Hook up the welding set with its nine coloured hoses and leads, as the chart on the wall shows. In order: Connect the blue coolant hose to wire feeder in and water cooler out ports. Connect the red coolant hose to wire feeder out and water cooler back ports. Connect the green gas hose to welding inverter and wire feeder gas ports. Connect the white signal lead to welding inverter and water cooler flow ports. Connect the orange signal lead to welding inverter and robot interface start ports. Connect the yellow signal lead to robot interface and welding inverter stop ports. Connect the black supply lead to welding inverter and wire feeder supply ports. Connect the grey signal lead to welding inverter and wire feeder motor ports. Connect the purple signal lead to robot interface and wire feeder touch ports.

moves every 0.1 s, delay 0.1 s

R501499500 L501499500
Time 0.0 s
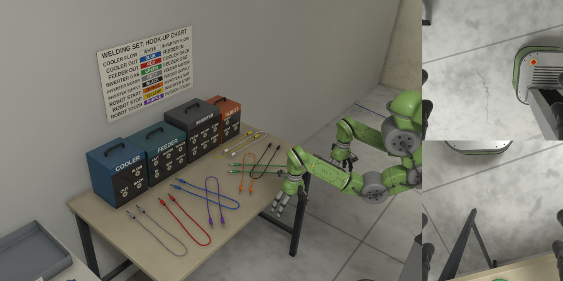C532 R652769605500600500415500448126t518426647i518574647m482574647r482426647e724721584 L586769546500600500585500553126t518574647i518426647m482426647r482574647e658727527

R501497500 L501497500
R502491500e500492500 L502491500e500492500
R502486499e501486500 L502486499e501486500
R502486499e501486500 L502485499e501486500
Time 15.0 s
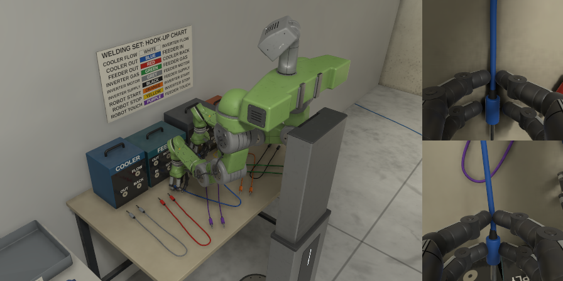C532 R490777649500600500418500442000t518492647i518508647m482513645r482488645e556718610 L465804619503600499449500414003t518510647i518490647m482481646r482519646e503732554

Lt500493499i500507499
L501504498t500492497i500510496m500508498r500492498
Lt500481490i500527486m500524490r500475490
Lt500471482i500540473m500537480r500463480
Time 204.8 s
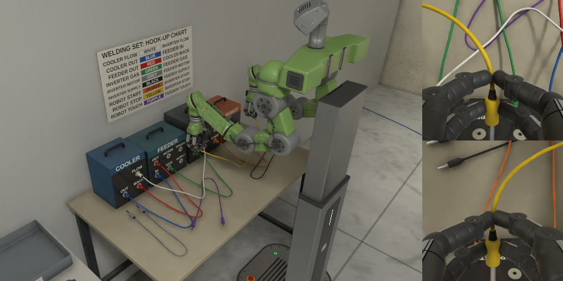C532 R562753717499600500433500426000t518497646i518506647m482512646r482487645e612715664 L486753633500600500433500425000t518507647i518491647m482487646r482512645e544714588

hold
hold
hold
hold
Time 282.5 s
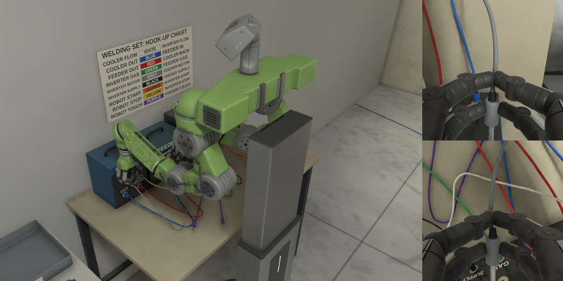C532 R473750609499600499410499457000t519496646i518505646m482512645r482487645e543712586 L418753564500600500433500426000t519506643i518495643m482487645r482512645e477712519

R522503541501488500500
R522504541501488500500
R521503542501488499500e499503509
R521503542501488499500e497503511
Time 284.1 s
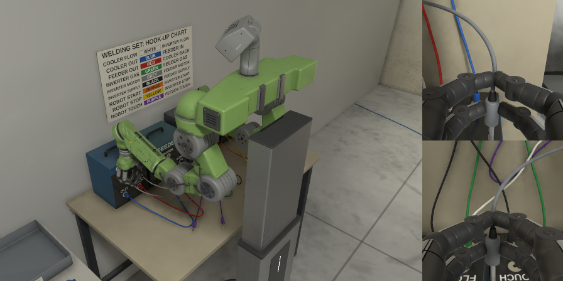C532 R493753649500600499433499426000t519496646i518505646m482512645r482487645e545712595 L418753564500600500433500426000t519506643i518495643m482487645r482512645e477712519

B494470499
B492460499
B492458498
B493465498
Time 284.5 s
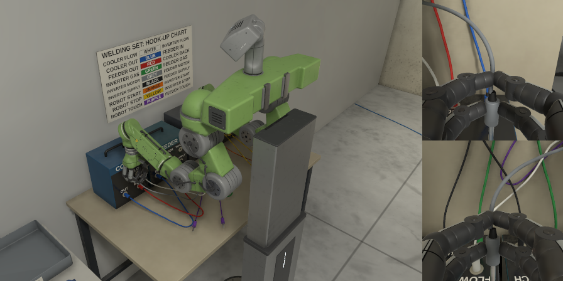C532 R501753654500600500433500426000t519496646i518505646m482512645r482487645e554712602 L426753570500600500433500426000t519506643i518495643m482487645r482512645e486712526

B496478499
hold
hold
hold
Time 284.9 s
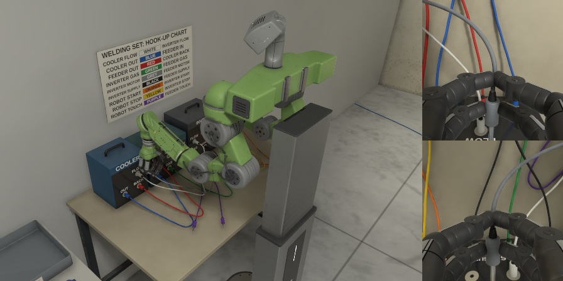C532 R514754664499600499433498426000t519496646i518505646m482512645r482487645e562712608 L438752580499600499433498426000t519506643i518495643m482487645r482512645e494712533

hold
hold
R509501505
hold
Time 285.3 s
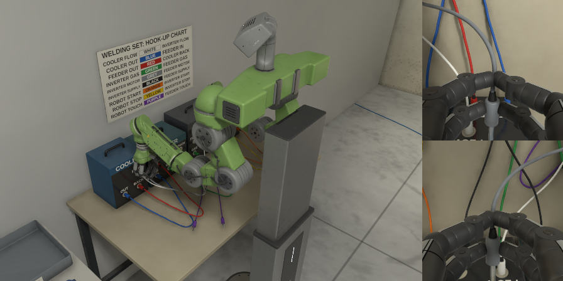C532 R509753661500600500433500426000t519496646i518506646m482512645r482487645e562712608 L434753577500600500433500426000t519506643i518495643m482487645r482512645e494712532

hold
hold
hold
hold
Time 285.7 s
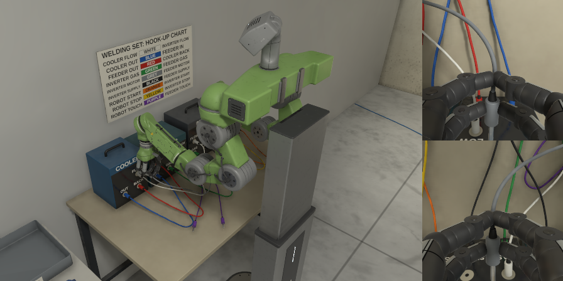C532 R512754662499600499433499426000t519496646i518506646m482512645r482487645e562712608 L436752579499600500433499426000t519506643i518495643m482487645r482512645e494712533

hold
hold
hold
hold
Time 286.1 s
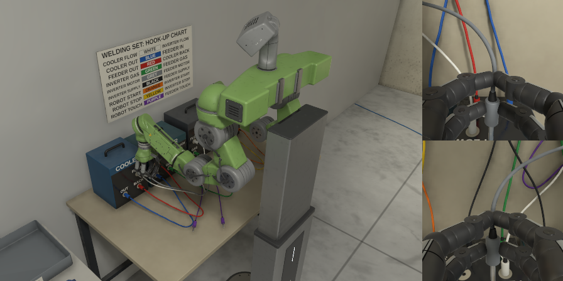C532 R511753662500600499433499426000t519496646i518506646m482512645r482487645e562712608 L435753578500600500433500426000t519505643i518495643m482487645r482512645e494712533

hold
hold
hold
hold
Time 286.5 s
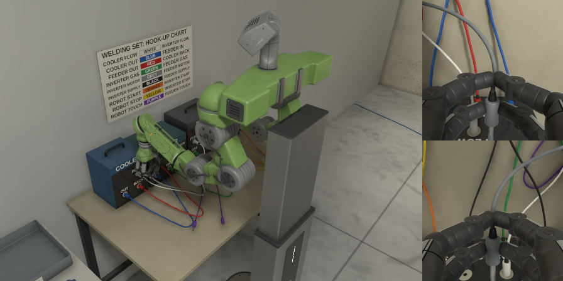C532 R511753662500600499433499426000t519496646i518506646m482512645r482487645e562712608 L436753578500600500433500426000t519506643i518495643m482487645r482512645e494712533

hold
hold
hold
hold
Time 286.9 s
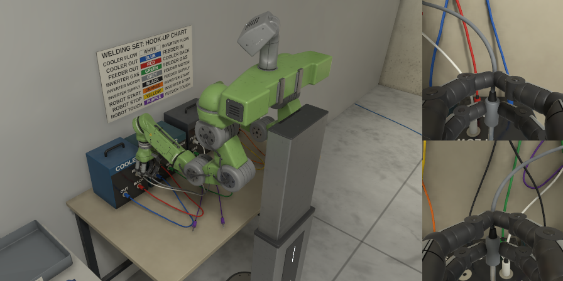C532 R511753662500600499433499426000t519496646i518506646m482512645r482487645e562712608 L436753578500600500433500426000t519506643i518495643m482487645r482512645e494712533

hold
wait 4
R507505510 L509501509
R512513521 L518502521
R515524529 L528504533
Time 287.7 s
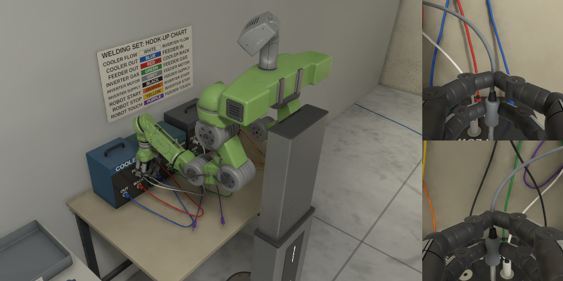C532 R512754663500600499433499426000t519496646i518506646m482512645r482487645e562712609 L437753580500600500433500426000t519506643i518495643m482487645r482512645e494712533

R515535532501499500500 L534505541
R508541526 L537506545
R498540518 L537506544
R489526514 L537507544
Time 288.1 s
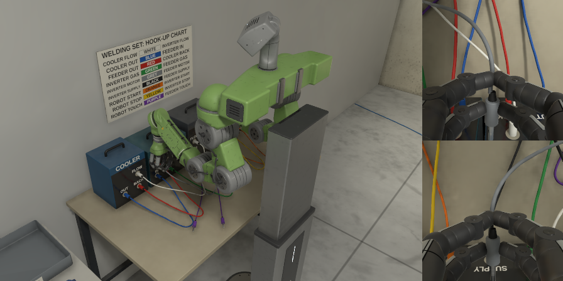C532 R517768676500600499433499425000t519496646i518506646m482512645r482487645e561719614 L450755596499600499433499426000t519506643i518495643m482487645r482512645e496712537

R485510512 L537509543501499499500
R489501507e494499507 L535515542e501506523
Re497498503 L531522539e501506514
L519530531
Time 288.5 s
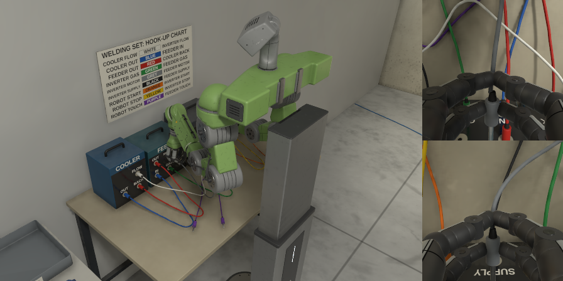C532 R512776681500600499433500425000t519496646i518506646m482512645r482487645e557721619 L466760615500600499433499425000t519506643i518495643m482487645r482512645e497712546

L506534524
L493524519
L486510515
L488502508
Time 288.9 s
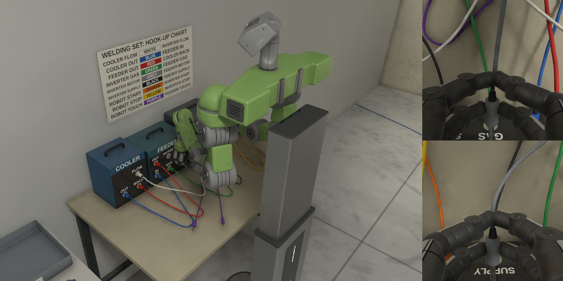C532 R512775681500600500433500425000t519496646i518506646m482512645r482487645e557721619 L470773627500600499433499426000t519506643i518495643m482487645r482512645e496714555

hold
hold
hold
hold
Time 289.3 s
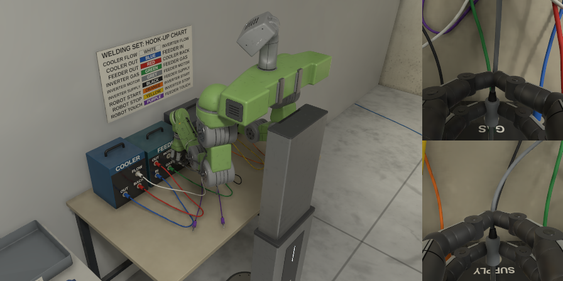C532 R512776681500600500433500425000t519496646i518506646m482512645r482487645e557721619 L467773629500600499433500425000t519506643i518495643m482487645r482512645e495714557

hold
hold
hold
hold
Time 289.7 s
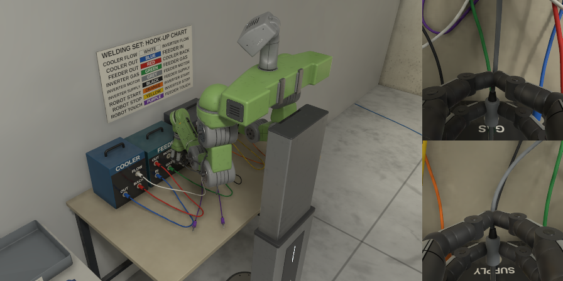C532 R512775681500600500433500425000t519496646i518506646m482512645r482487645e557721619 L467773629500600500433500425000t519506643i518495643m482487645r482512645e495714557

hold
hold
hold
hold
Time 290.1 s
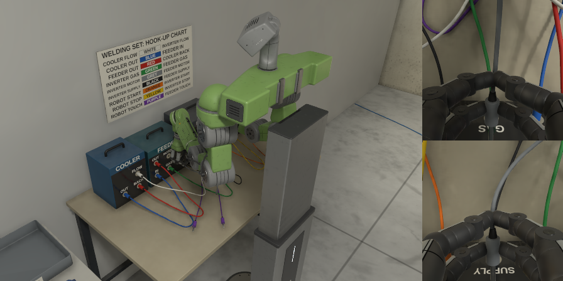C532 R512775681500600500433500425000t519496646i518506646m482512645r482487645e557721619 L467773629500600500433500425000t519506643i518495643m482487645r482512645e495714557

hold
hold
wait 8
R494499504 L495499504
R489498508 L490499508
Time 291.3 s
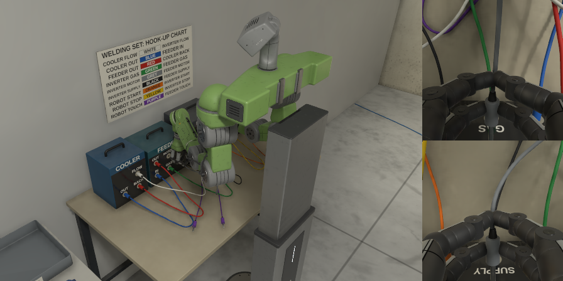C532 R512775681500600500433500425000t519496646i518506646m482512645r482487645e557721619 L467773630500600500433500426000t519506643i518495643m482487645r482512645e495714557

R487497510 L487499509
R488496510 L488499509
R489494509 L490499508
R492494506 L492498506
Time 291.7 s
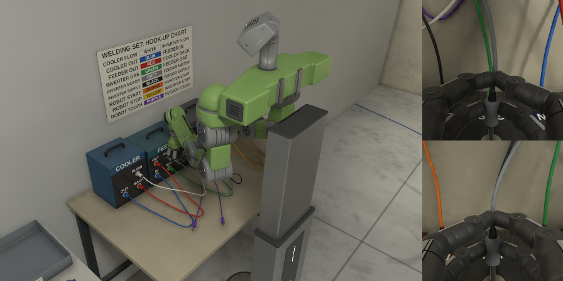C532 R506775686500600499433500425000t519496646i518506646m482512645r482487645e553719624 L462773634500600499433500426000t519506643i518495643m482487645r482512645e492712562

R492494506 L492498505
R492495506501500501500m500463476 L493499505
R493495507 L495499505
L496499504
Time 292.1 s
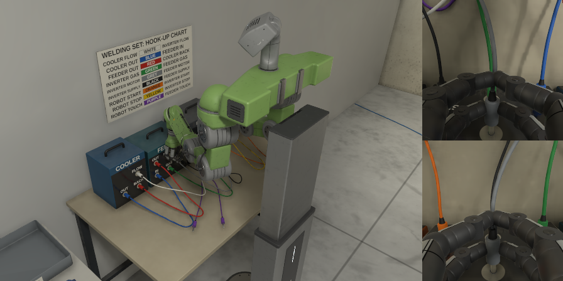C532 R504773688500600500433500425000t519496646i518506646m482512645r482487645e550717627 L459773636500600500433500426000t519506643i518495643m482487645r482512645e489711566

R497498502
L499499500
Le501506499
R497497502
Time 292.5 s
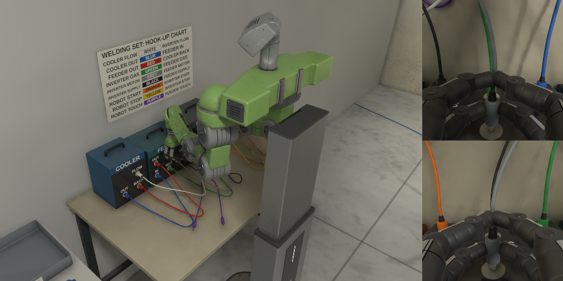C532 R503773689500600499433500425000t519496646i518506646m482512645r482487645e549717628 L458773637500600500433500425000t519506643i518495643m482487645r482512645e489711566

R495498504502500501500 L497499503
R492498507502500502500 L494499505
R489498509 L491499507
R487499511502500502500 L489500509
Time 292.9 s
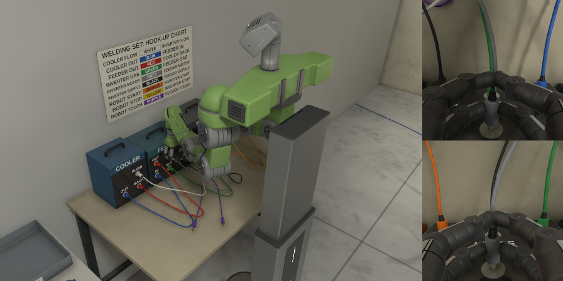C532 R503773689500600500433499426000t519496646i518506646m482512645r482487645e549717629 L458773637500600499433500426000t519506643i518495643m482487645r482512645e488711568

R489499510 L490500509
R492499507502500501500 L492499507
L494499504
R494499505
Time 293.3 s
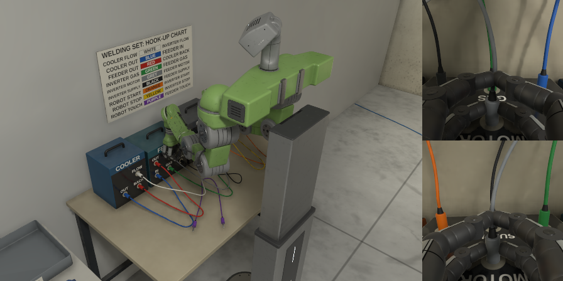C532 R501773691499600501433500426000t519496646i518505646m482512645r482487645e548716630 L456773639500600499433500426000t519506643i518495643m482487645r482512645e487710570

hold
hold
R497498502
R500497500
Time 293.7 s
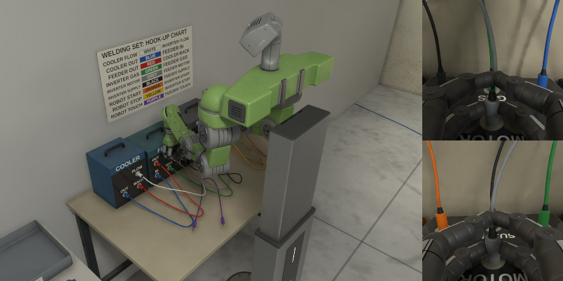C532 R501773691499600501433500425000t519496646i518506646m482512645r482487645e547717630 L456773639500600499433500426000t519506643i518495643m482487645r482512645e487710570

R500497500
R499497500 L495499503
R497497501
R495497503 L495499503
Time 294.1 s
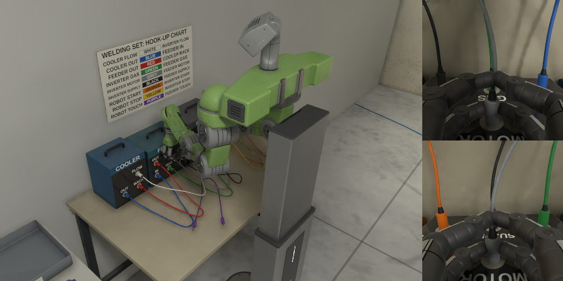C532 R501773691499600501433500425000t519496646i518506646m482512646r482487645e548717629 L456773639500600499433500426000t519506643i518495643m482487645r482512645e487710570

R494497504
R494497505
hold
hold
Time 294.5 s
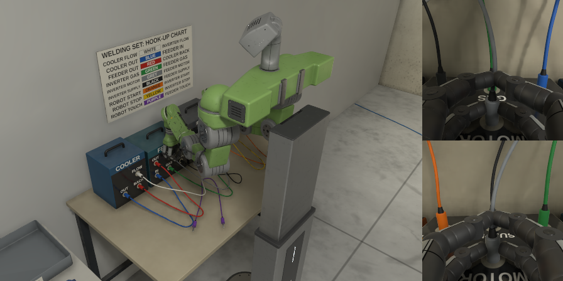C532 R501773691499600501433500426000t519496646i518506646m482512646r482487645e547716630 L456773639500600499433500426000t519506643i518495643m482487645r482512645e487710570

R498498502 L498499501
R501499499t500526483i500463473m500463477r500536477 L500499499m500538477r500463477
R501499499t500515490i500475483m500474486r500526486 Lt499490494i500517490m500527486r500474486
Rt500492498i500502496m500497497r500503497 L500499499t500509500i500494500m500503497r500497497
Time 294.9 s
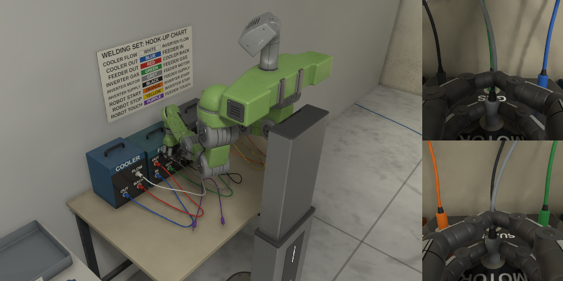C532 R501773691499600501433500425000t519496646i518506646m482512646r482487645e548717629 L456773639500600500433500425000t519506643i518495643m482487645r482512645e487710569

Rt500479500i500522500m500515501r500485501 Lt500522503i500477504m500485501r500515501
Rt499474502i500526501m500518501r500482501 Lt500525503i500473504m500482501r500518501
Rt499477502i500528502m500519501r500481501 Lt500518503i500474504m500481501r500520502
Rt500490501i500512501m500509501r500491501 Lt500507501i500489501m500491501r500510501
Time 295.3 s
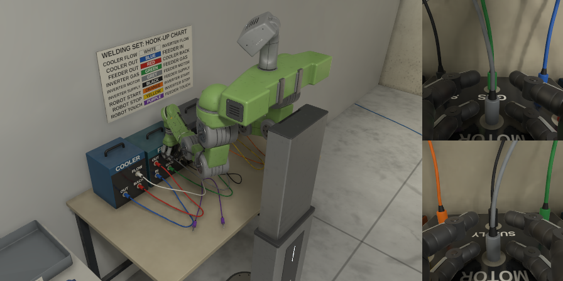C532 R501773691498600502433500425033t518475646i518524646m482525646r482475646e549717629 L456773639500600500433500425035t519527646i518476646m482475646r482525646e487710569

Rt500498500i500503500m500502500r500498500 Lt500501500i500498500m500498500r500502500
hold
Ri500498500 Lt500499500r500498500
Rt500501500
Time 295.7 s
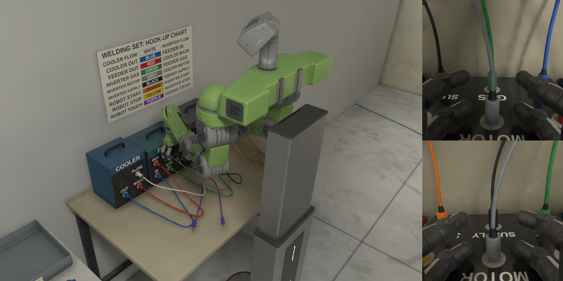C532 R501773691498600502433500425046t518469647i518531646m482530647r482470646e549717628 L456773639500600500433500425044t519530646i518470646m482469646r482530646e488710568

L500500499
R501498498 L501498498
R505491494499500500500 L505490494
R509483488499500499500 L510482487e506503490
R510479478499500499500e502496496 L511480475e509505480
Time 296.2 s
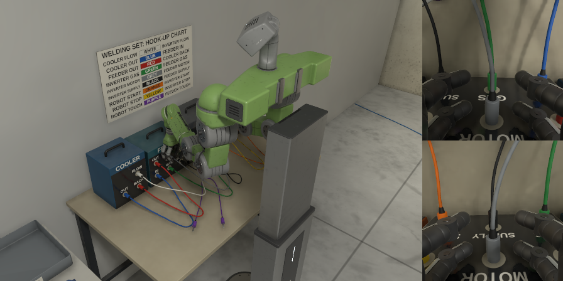C532 R502772690498600501433500425044t518470647i518530646m482530647r482470646e550717628 L457771639500600500433500425044t519530646i518470646m482470646r482530646e488710567

R510482467499499498500 L509483463
R505489455500497499500 L502490451
R498495448500492499500 L494497445
R489498447499480499500 L485500444
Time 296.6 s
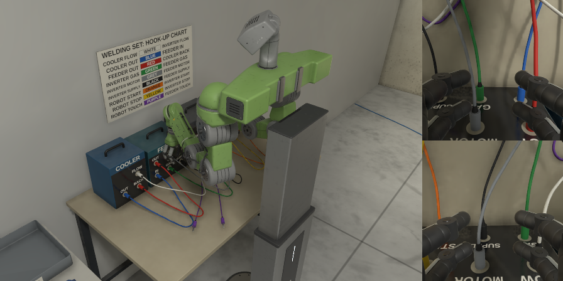C532 R505765678499600501435500424044t518470647i518530646m482530647r482470646e554717619 L460764624499600501433500426044t519530646i518470646m482470646r482530646e493713554

R481500451499468499500 L477501446
R476501458499461500500 L472501449
R475501462499459500500 L470501450
R476501464499458500500 L470501450
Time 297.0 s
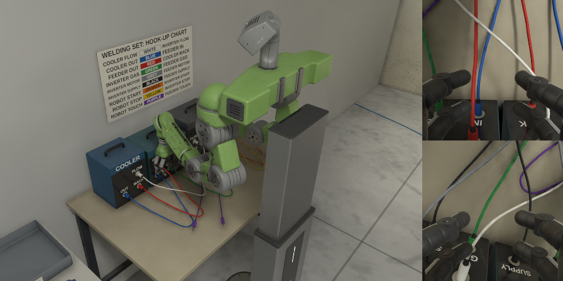C532 R498764657500600501471501404044t518470647i518530646m482530647r482470646e557718609 L451764602500600501433501426043t519530646i518470646m482470646r482530646e495716540

R476500464499458500500 L471501449
R476500464500459500500 L471501448
R476500463500458501500 L471500448
R476500464499458501500 L471500450e495507491
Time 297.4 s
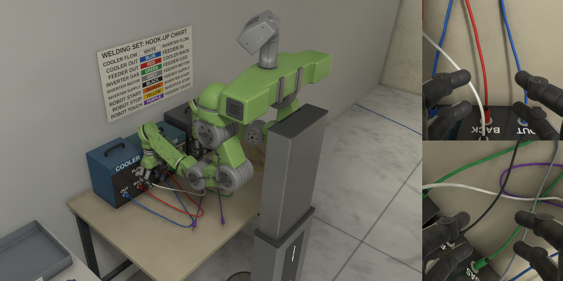C532 R487765642501600500533500406044t518470647i518530646m482530647r482470646e554716606 L437765580500600501433501426043t519530646i518470646m482470646r482530646e496717532

R476500465499458500500 L470501450
R476500465500459500500 L470501450
R475500465500459501500 L470500450
R476500465499459501500 L471500450
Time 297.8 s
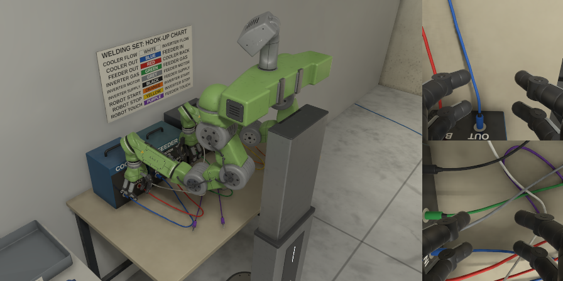C532 R476765627501600500582499443044t518470647i518530646m482530647r482470646e548714603 L424765559501600501433501426043t519530646i518470646m482470646r482530646e493719528

R479500466499461501500 L471500450
R483500473500469501500 L471500450
R489499482500479501500 L473500453
R495499491499489501500 L479499463
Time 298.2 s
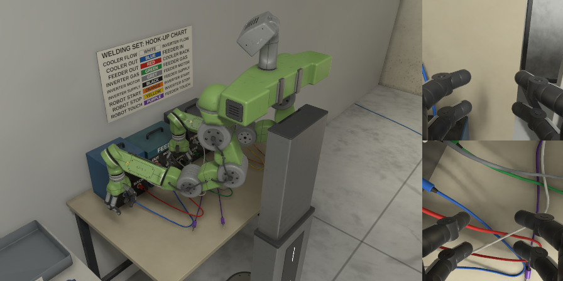C532 R466766613501600500600499496044t518470647i518530646m482530647r482470646e541711600 L411766538501600501433501426043t519530646i518470646m482470646r482530646e485720525

L486499474
L493499486
R503499501500500500500
hold
